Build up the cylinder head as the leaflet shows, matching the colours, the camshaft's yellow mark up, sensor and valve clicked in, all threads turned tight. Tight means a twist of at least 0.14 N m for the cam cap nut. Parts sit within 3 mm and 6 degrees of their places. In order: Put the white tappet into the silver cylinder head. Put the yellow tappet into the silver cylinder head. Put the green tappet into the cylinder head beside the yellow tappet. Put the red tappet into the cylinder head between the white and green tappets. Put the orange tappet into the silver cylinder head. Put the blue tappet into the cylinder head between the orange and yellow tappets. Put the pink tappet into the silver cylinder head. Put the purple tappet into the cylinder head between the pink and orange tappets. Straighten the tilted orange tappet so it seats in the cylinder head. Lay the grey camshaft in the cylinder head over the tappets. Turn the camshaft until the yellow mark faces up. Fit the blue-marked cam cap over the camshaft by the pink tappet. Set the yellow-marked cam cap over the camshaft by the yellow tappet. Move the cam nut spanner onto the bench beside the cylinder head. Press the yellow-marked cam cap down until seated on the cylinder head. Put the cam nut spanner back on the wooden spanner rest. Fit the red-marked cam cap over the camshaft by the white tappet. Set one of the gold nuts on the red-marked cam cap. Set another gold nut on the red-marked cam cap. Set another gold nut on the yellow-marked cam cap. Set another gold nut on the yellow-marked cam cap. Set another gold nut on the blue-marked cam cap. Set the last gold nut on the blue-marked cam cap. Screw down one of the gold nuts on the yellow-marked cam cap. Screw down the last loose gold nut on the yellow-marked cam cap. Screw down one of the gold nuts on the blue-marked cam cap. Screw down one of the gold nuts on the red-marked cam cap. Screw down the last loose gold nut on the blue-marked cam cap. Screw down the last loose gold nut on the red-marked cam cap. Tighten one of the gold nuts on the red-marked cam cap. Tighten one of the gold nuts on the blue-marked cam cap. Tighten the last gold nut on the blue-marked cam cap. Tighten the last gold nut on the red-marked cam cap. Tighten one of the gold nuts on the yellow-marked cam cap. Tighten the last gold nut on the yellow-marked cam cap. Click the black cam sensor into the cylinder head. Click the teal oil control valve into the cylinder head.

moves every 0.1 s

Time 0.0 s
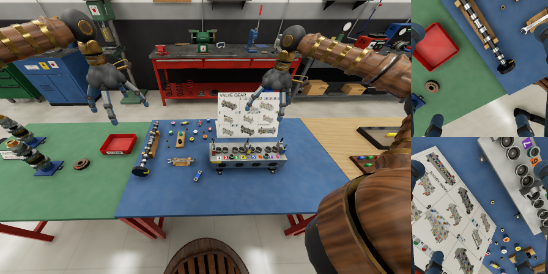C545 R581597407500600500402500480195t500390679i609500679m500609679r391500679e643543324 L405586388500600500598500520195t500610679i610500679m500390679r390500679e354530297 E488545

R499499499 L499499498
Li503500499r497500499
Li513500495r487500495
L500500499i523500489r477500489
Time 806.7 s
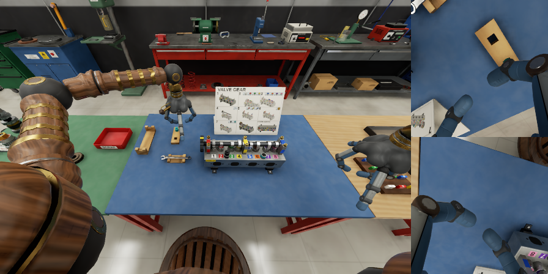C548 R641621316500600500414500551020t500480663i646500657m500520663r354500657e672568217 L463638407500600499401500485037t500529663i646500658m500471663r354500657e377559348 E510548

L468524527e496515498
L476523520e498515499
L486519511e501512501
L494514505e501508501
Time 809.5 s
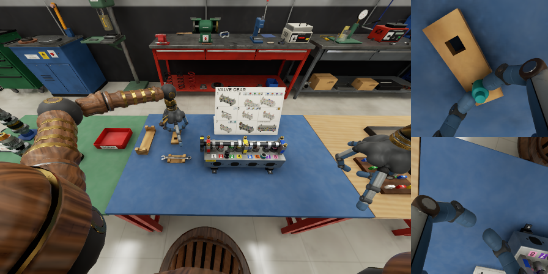C548 R641621316500600500414500551020t500480663i646500657m500520663r354500657e672568217 L453665416500600500405500470020t500520664i646500658m500480664r354500657e376574347 E510548

Lt500490491i492500506m500517486r507500506
L499499499t500486487i492500506m500523479r508500506
L499491499t500487489i492500506m500521482r508500506
L499482499t500486490i492500506m500522483r508500506e499489500
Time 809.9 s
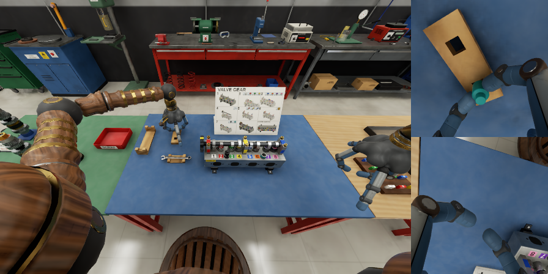C548 R641621316500600500414500551020t500480663i646500657m500520663r354500657e672568217 L453664416500600500405500470018t500519661i637500664m500482662r362500664e376574347 E510548

L499472499i492500505r508500505e500483501
L501463499i492500505r508500505e500479501
L507454496i492500505r508500505
L516450490i493500504r508500505
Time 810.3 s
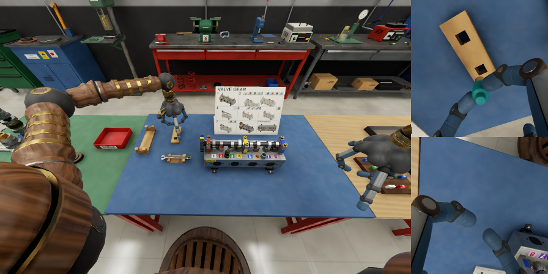C548 R641621316500600500414500551020t500480663i646500657m500520663r354500657e672568217 L454648416500600501405500470017t500519662i628500670m500482662r372500670e376564347 E510548

L527451484i493500504r508500505e510474506
L535456479i493500504r509500504e515476509
L542462476i494500503r508500504e521478512
L547470473i494500503e525483514
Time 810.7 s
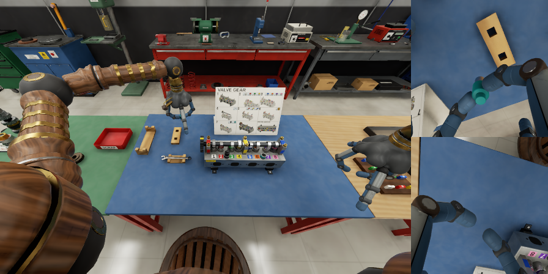C548 R641622316500600500414500551020t500480663i646500657m500520663r354500657e672568217 L469629407500600501405500470017t500519662i620500675m500482662r382500676e381554350 E510548

L549475471500501500500e528486515
L550479470500502500500e529489515
L550482469499503500500e533491516
L551485468499504499500e536492516
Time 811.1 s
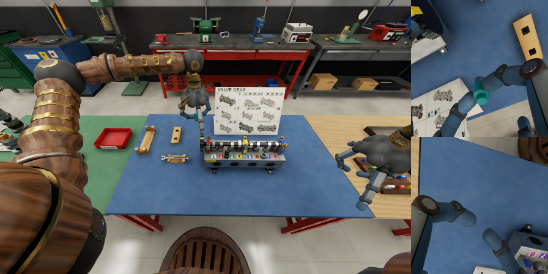C548 R641622316500600500414500551020t500480663i646500657m500520663r354500657e672568217 L491620394499600501404500472017t500519662i616500677m500482662r384500677e394548356 E510548

L552489469499504499500e539494516
L553491468499504499500e541495515
L553493468500504500500e545495514
L552495468500504500500e547498513
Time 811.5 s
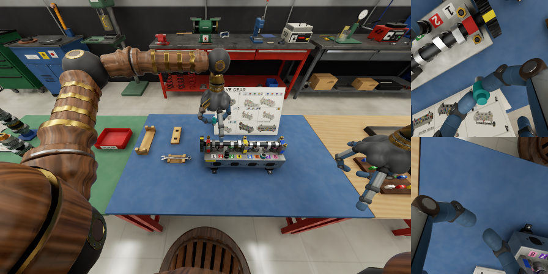C548 R641622316500600500414500551020t500480663i646500657m500520663r354500657e671568217 L514616381499600501402499478017t500519662i616500677m500482662r384500677e412544362 E510548

L552497469500504499500e548499511
L553500469500503499500e550500509
L553502469500503499500e553502507
L553504469500503499500e555505505
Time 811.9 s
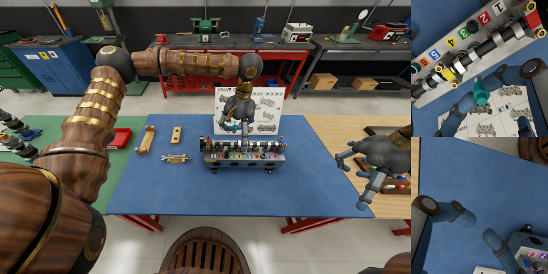C548 R641622316500600500414500551020t500480663i646500657m500520663r354500657e671568217 L538616367499600501401499483017t500519662i616500677m500482662r384500677e434543366 E510548

L553507470e556506502
L552510470500501499500e556507499
L549514473500501499500e553511497
L544518477e547515496
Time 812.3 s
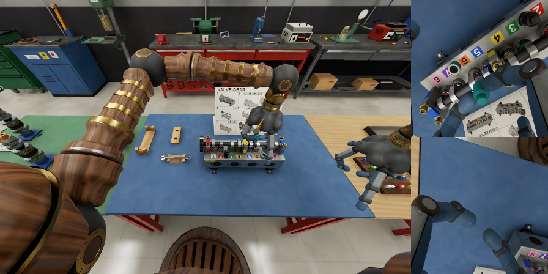C548 R640622316500600500414500551020t500480663i646500657m500520663r354500657e671568218 L561621355499600500401499485017t500519662i616500677m500482662r384500677e457546366 E510548

L533522484e537516496
L522524490e525516497
L510521495e513514499
L502515498e506511500
